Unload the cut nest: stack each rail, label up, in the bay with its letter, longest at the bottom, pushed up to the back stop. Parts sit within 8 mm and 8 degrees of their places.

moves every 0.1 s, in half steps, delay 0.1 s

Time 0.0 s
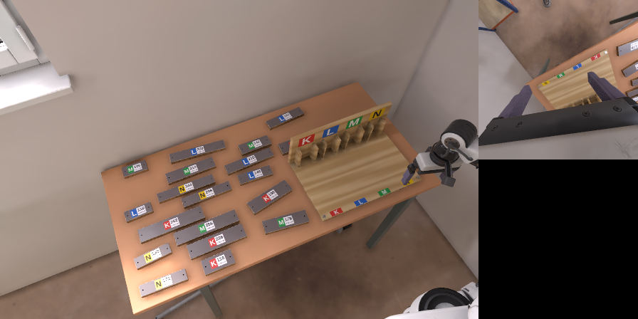C558 R636750383499600500400499491110e689720317

hold
B501501501
B502504502
B504509504
B506514506
B507518507
B509522509
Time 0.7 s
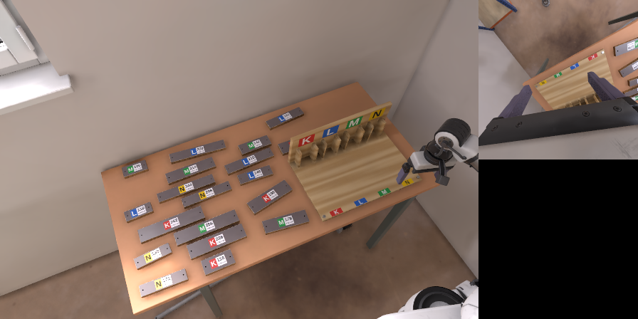C558 R630750385499600500400499490110e685720319

B511526511
B513529513
B514532514
B515535515
B516538516
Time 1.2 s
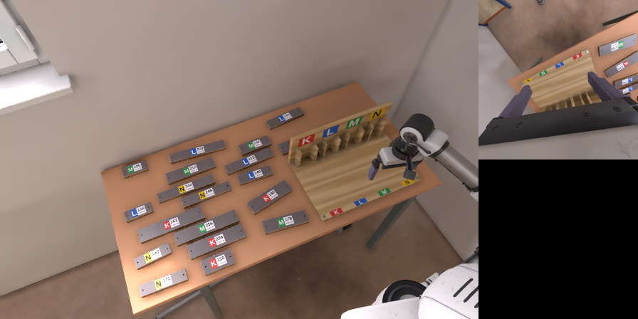C558 R608750390499600500401499486110e665720326

B516540518
B517542519
B518543519
B519544518
B518544519
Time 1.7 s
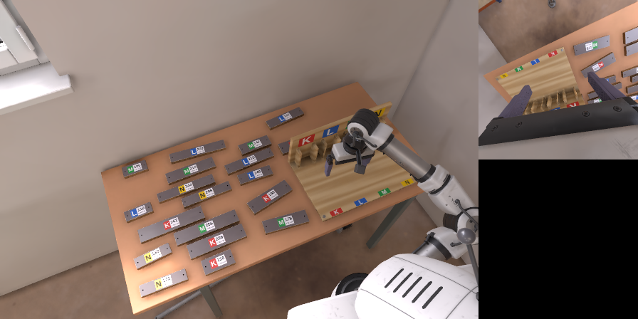C558 R574750396499600500402499479110e635720336

B518544519
B518543519
B518542518
B517540518
B516539517
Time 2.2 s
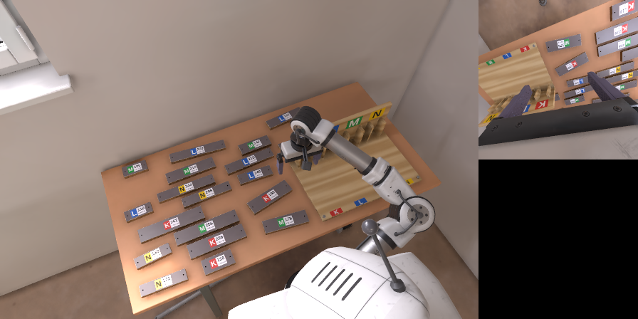C558 R537750399499600500404499472110e602720344

B515536516
B514534514
B513530513
B512527512
B510523510
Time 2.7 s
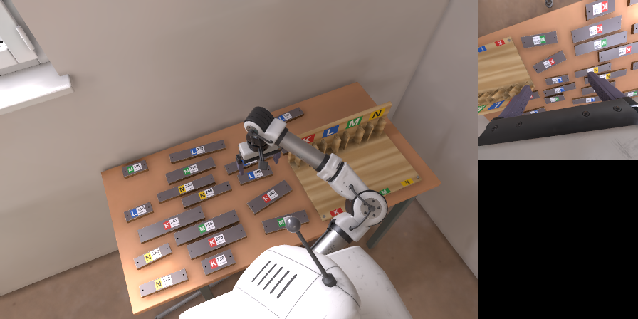C558 R506750400499600500406499467110e575720349

B508519508
B506515507
B505511505
B503506503
hold
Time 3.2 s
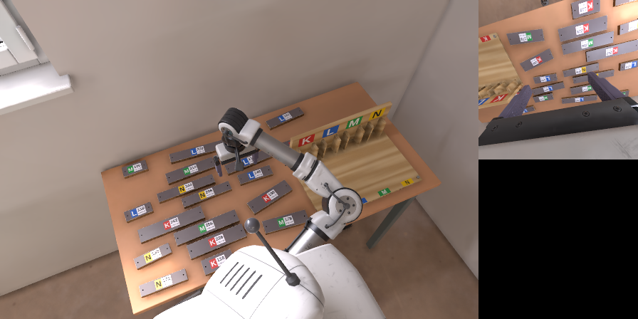C558 R491750400499600500407499464110e561720351

hold
hold
hold
hold
hold
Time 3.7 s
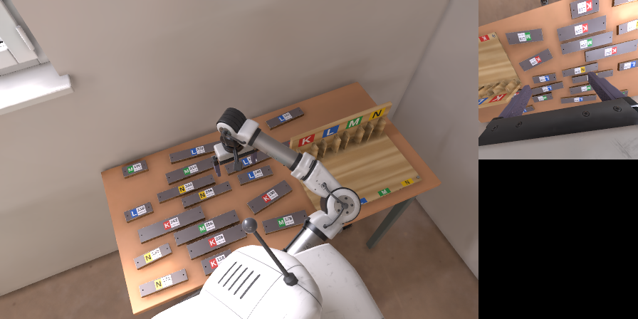C558 R490750400499600500407499464110e561720351

R498502500500506500460
R494506498500514498460
R488512498500522498460
R484516498500530500500
R482516496500534500465
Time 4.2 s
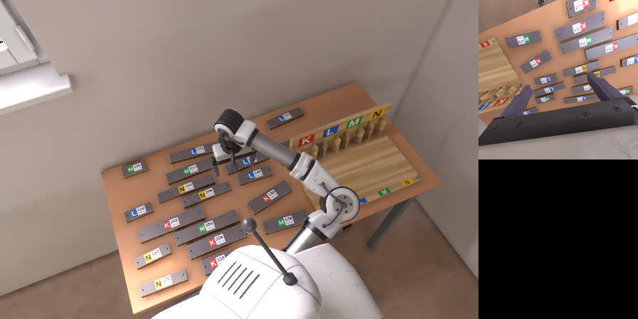C558 R489751400500600500404500473101e560719351

R482518496500536500500
R482518496500538500500
R482518496500538500500
R482518496502536500500
R482518496502536500500
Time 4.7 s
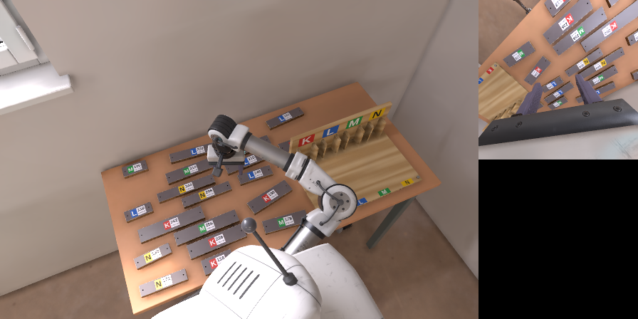C558 R484756399500600500400500507066e558716351

R482518496500538502500
R482518496500538502500e494502508
R482518498500536500500e494516518
R480518498500536500500e492512516
R482518496500538500500
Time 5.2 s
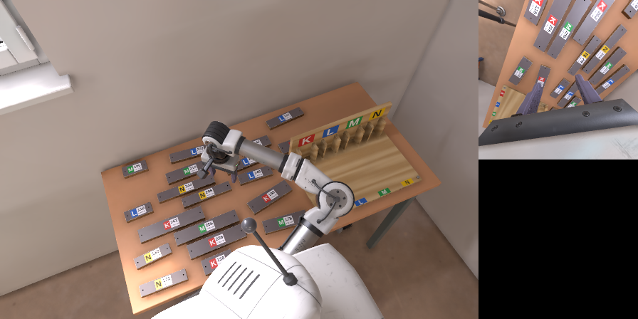C558 R479761398500600500409500541066e556716353

R482518496500538500500
R482516496500536500500e492514516
R482518496500536500500e494522520
R482518498502536500500e492508512
R480518496502538500500
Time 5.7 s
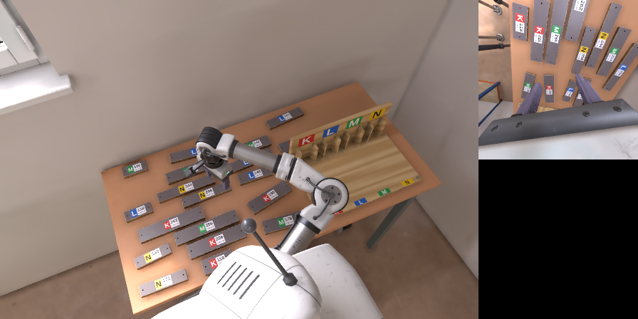C558 R474766397500600500429500570066e554718357

R480516496500538500500e492500508
R482518498500536500500e494522518
R482518498500536500500e494522518
R482518496500538500500
R482518496500538500500
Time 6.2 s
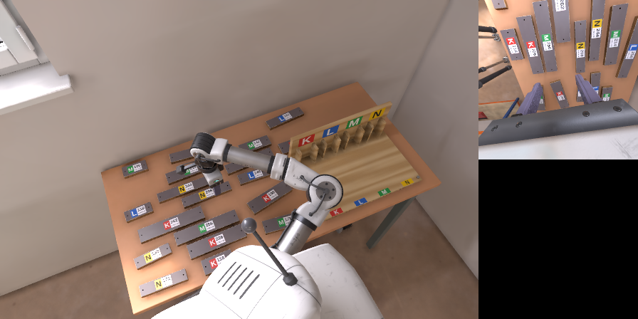C558 R468771396500600500457500590066e551720360

R482518496500536500500
R482518496500536502500e490518516
R482518496502536502500e492528518
R480518498502538500500e488512514
R480516498500538500500
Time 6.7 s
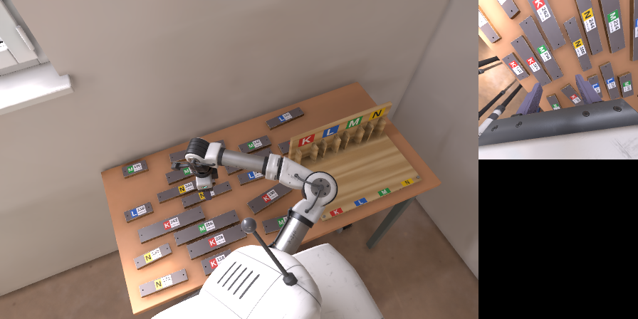C558 R463776395500600500491500600066e548722363

R482516496500538500500
R482518496500536500500
R482518496500536500500e488504512
R482518498500538500500e492526518
R482518498500538500500e488524518
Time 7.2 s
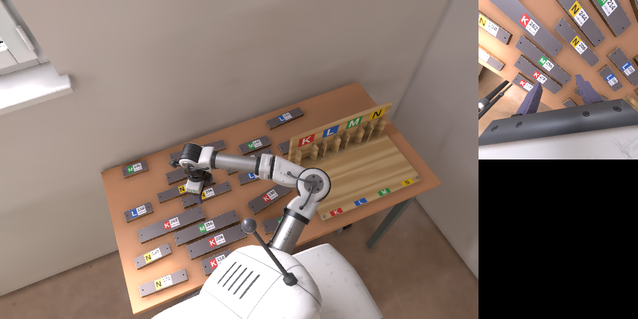C558 R458780394500600500526500596066e544721366

R480518496500536500500
R480518496502536500500
R482518496502536500500
R482518496500538500500
R482518496500538502500
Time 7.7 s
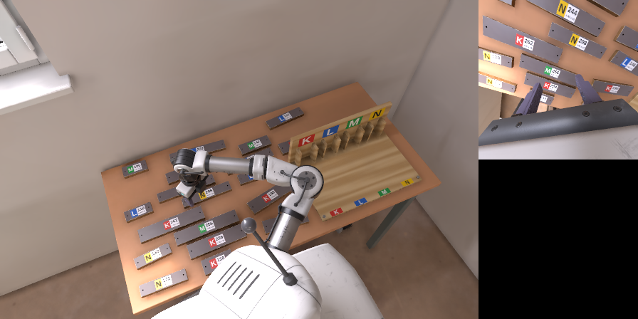C558 R453785393500600500558499581066e540723369

R482516498500536502500
R482516496500536500500
R482518496500538500500
R480518498500538500500
R482518498500536500500
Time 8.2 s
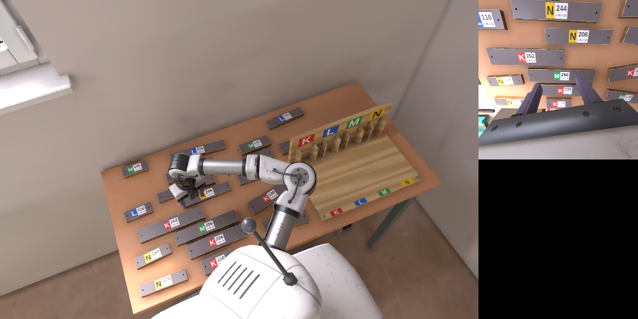C558 R448790392500600500583500556066e536722371

R480518496500536500500
R482518496500538500500
R482516496500538500500e486522514
R482518498502536500500e490538518
R482518498502536500500e484528516
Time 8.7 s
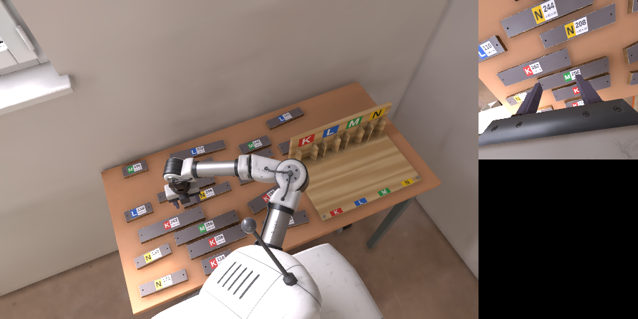C558 R443795391500600500597500524066e531723374

R480518496500538500500e484506510
R480518496500538500500e482500508
R482518496500536500500
R482518498500536500500
R482518498500536500500
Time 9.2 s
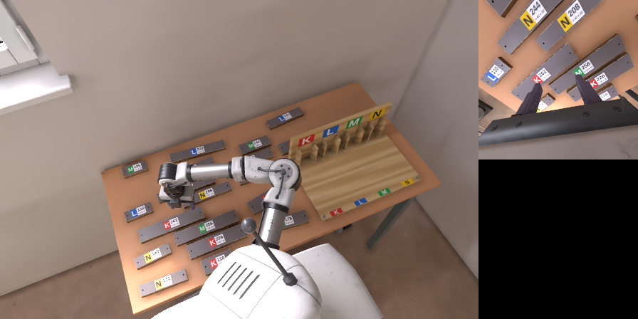C558 R438800390500600500599500489066e526726377

R482516496500538500500
R482516496500538500500
R480518498502536502500
R482518498502536500500
R482518496500538500500
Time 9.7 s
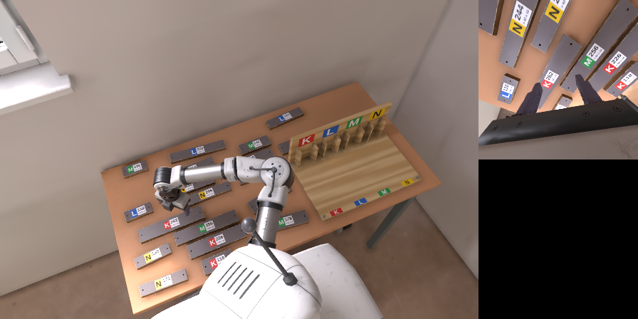C558 R433805389500600500589500455066e521726379

R480518496500538500500
R482518496500536500500
R482516496500536500500
R480516496500538502500
R480518496500538502500
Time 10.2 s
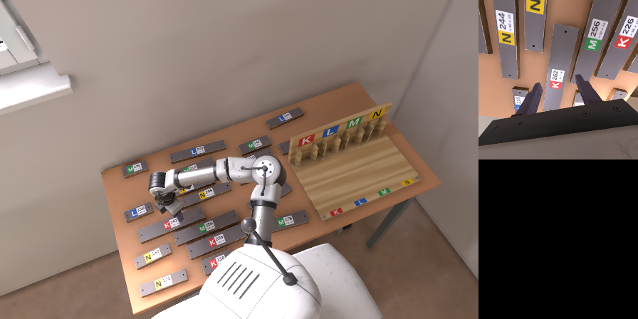C558 R428810388500600500568500427066e515727380

R482518498500536500500
R484518498500534500500
R486516498500530500500
R490520498500520500500
R494524498500510500500
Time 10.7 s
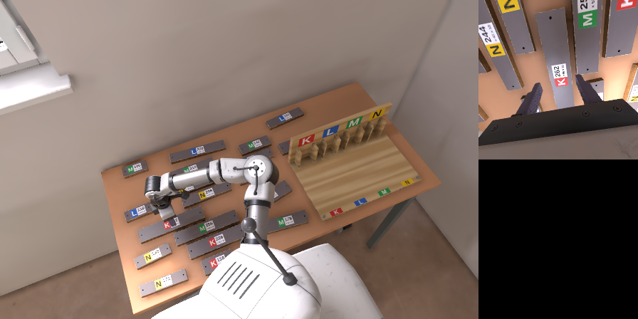C558 R423815387500600500541500409066e509728381

R498518500
hold
hold
hold
R498516496e498514504
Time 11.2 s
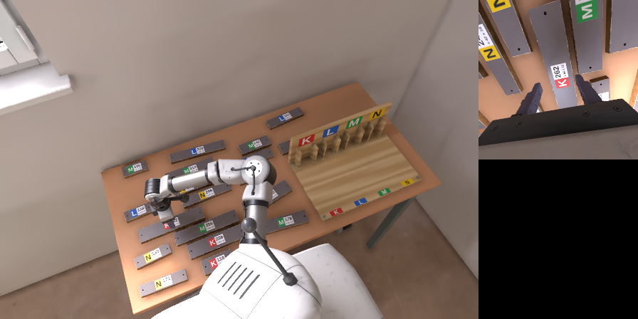C558 R422818387500600500537500407066e508730382

R496530494e494522506
R496538494
R496536496
R498530498
R500524500
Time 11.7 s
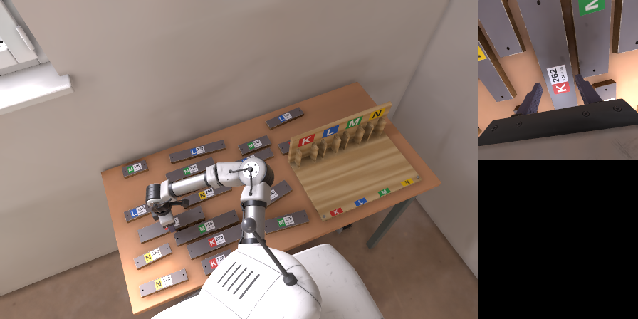C558 R421827385500600500537500407066e506734383

R500520502
R500516500500500500460
R500512500500500500460
R500506500500500500460
R500502502500500500460
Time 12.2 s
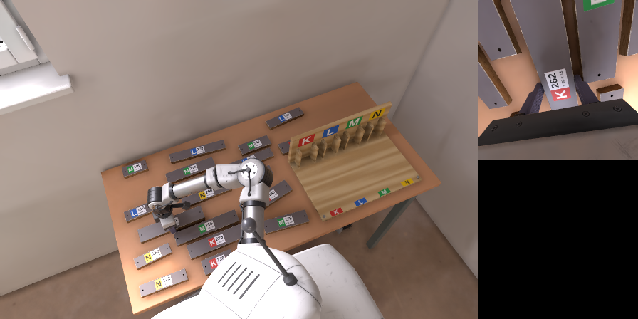C558 R421831385500600500537500407056e505737384

R500502502500500500490
R500502500500500500490
R500502500500500500490
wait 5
R500482500
R502462500500498500500
R514446502500496500500
R532442504500492500500
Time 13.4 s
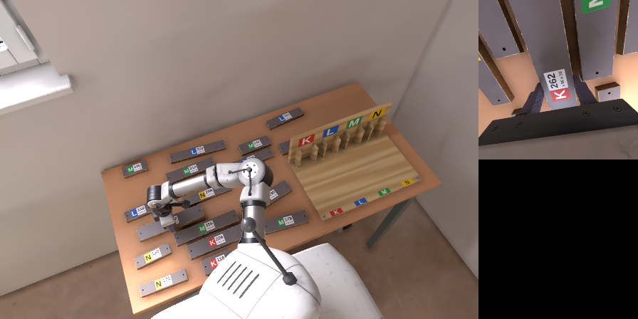C558 R422827386500600500537500407056e506735384

R558456511500482500500
R582472517500476500500
R598480519500472500500
R604480520500470500500
R606480522500470500500
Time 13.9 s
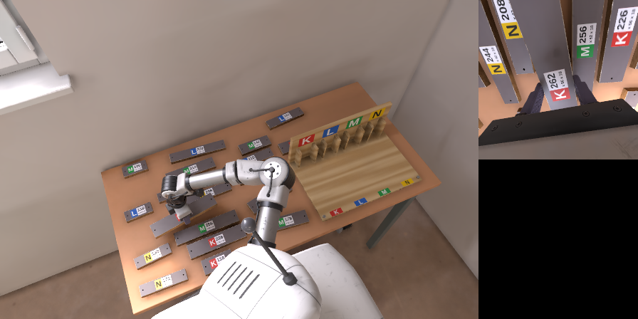C558 R439817389500600500553500415056e524727378

R606480522500470498500
R606482522500468498500
R606482522500468500500
R606480522498468500500
R606480522500470500500e573502437
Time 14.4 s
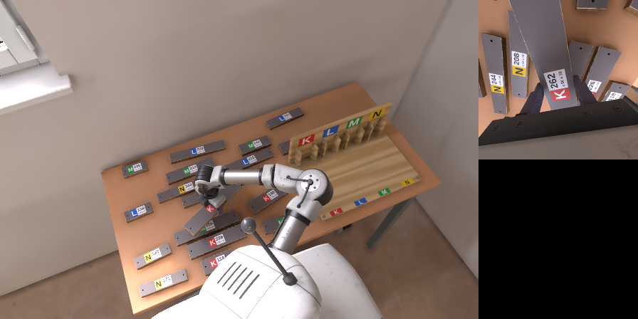C558 R468812395500600500576501435056e549724364

R606480522500470500500
R606480522500468498500
R606480522500468498500
R606480522500468500500
R606480522500470500500
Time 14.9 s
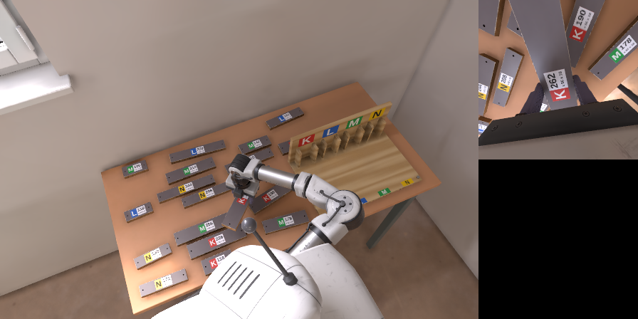C558 R500806401500600500593500462056e569725343

R606480522500470500500
R604478522500468500500
R604478524500468500500
R606480524500468498500
R606482522500468498500
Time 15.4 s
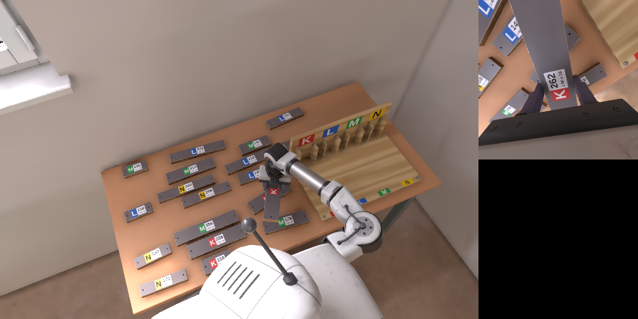C558 R526801407499600500599501488056e575726332

R606484522502468500500
R608486522502468500500
R608490524500468500500
R604492524500470498500
R592494521500474498500
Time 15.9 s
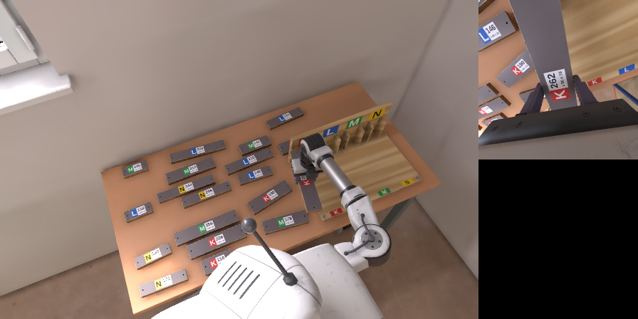C558 R556797413499600500598501518056e579730325

R580494517500476500500
R558496513502482500500
R536496509502490498500
R516498504500494498500
hold
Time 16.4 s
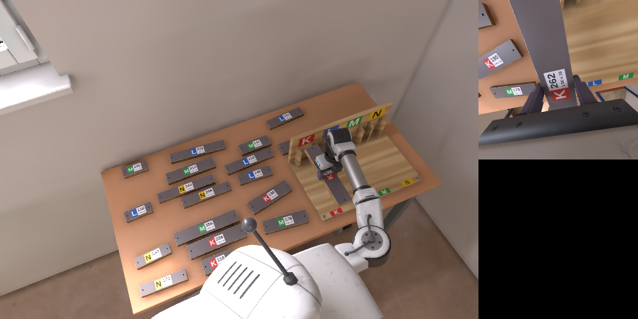C558 R575796417500600500593500536056e580733326

hold
R500498498
R500500500
R498514504
R496532510
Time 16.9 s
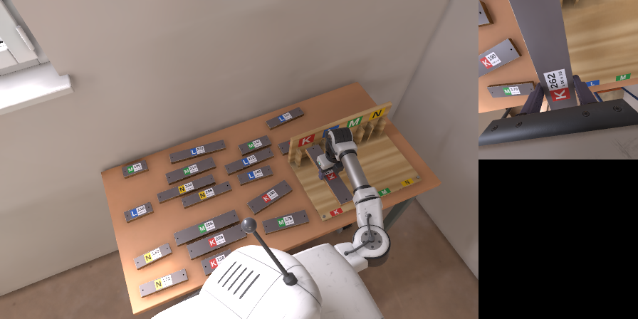C558 R575797417500600500593500537056e580733326

R496550514
R496562518
R494566518
R494566518
R494566518
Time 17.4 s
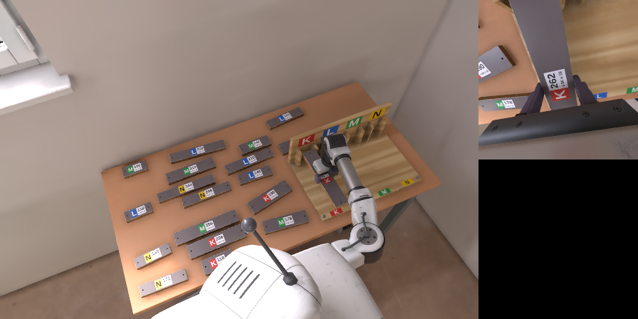C558 R574812421500600500593500537056e579740331

R494566520
R494556518
R494542518502502500500
R494524514
R496512510500500500514
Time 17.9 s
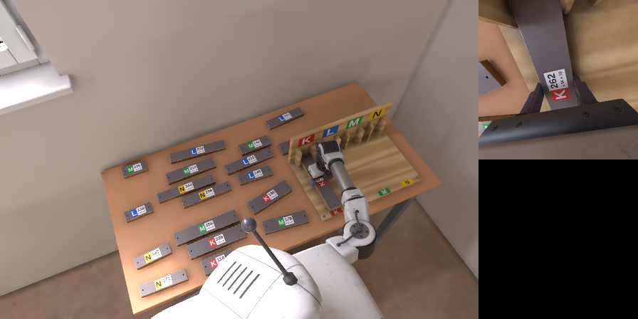C558 R572827426500600500593500537056e577749337

hold
R500500502
hold
hold
hold
R500482500
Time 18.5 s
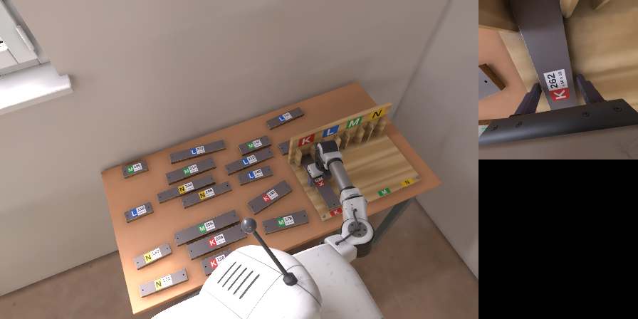C558 R572828427500600500593500537070e576750338

R498464498
R490454494500504500500
R478456490500510500500
R460470483500516500500
R440490475500522500492
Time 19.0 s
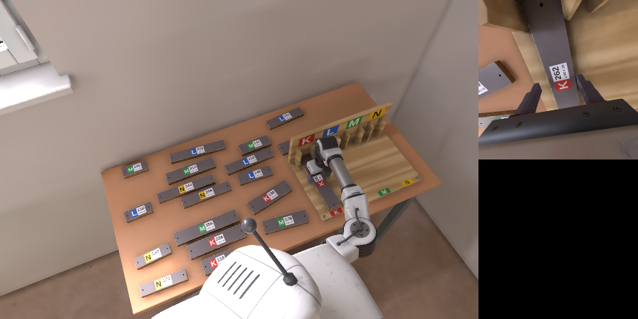C558 R569819426500600500594500533070e577745336

R424498469500530500500
R415500465498534502500e504494490
R411500463498536502500
R411500465500536500500
R411498465500536500500
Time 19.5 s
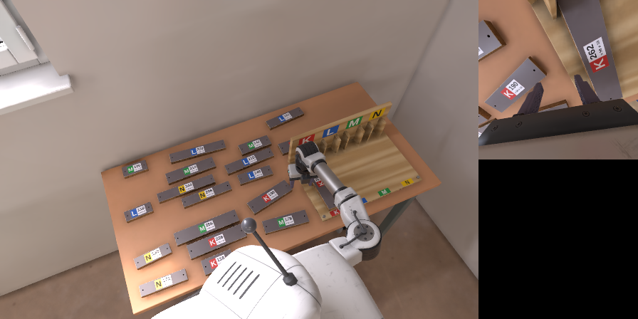C558 R549818418500600500600500506062e578741333

R411498463500536500500
R411500463498536500500
R411500463498536502500
R411500465500536502500
R411498465500536500500
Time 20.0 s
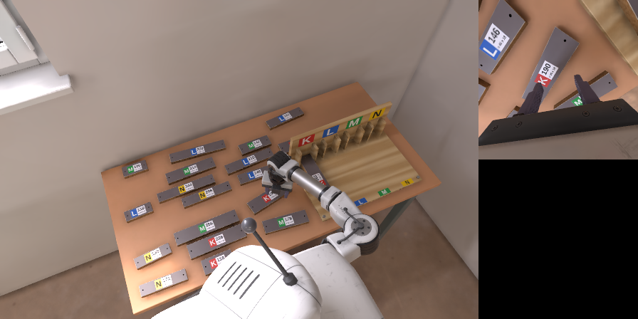C558 R524817408500600500596500473062e576737336

R413498463500536500500e482494530
R413498463500536500500e480500534
R411498465500536502500
R411498465500536502500
R411500465498536500500
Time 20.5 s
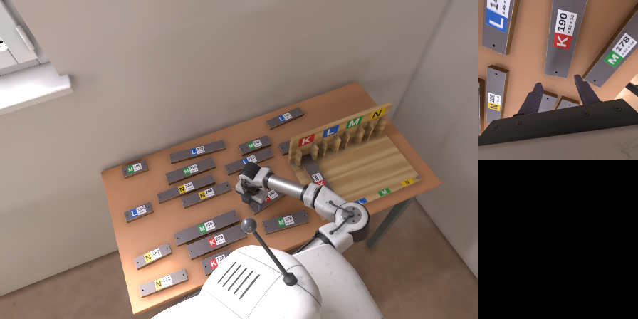C558 R497817397500600501580500440062e568735348

R411498465498536500500
R413498465500536500500
R413498465500536500500
R415498465500536500500
R418498467500534500500
